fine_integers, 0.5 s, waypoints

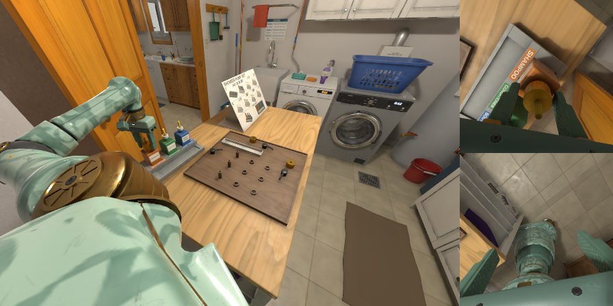R 432 -115 260, 0 0 -100, 0 -100 0, 110. L 144 670 123, -1 0 -100, -69 72 0, 47. Base. Head 55 39. Camera 129 70 489, 45 63 -63, 82 -57 0
43198,-11485,26041,31401,9,18,11000,14365,66996,12305,11677,-29084,1,4703,0,0,0,9589,6834

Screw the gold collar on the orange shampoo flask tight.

43215,-11481,26028,31405,9,23,11000,14327,67039,12369,25529,-18318,-73,4703,0,12,-1,9586,6833
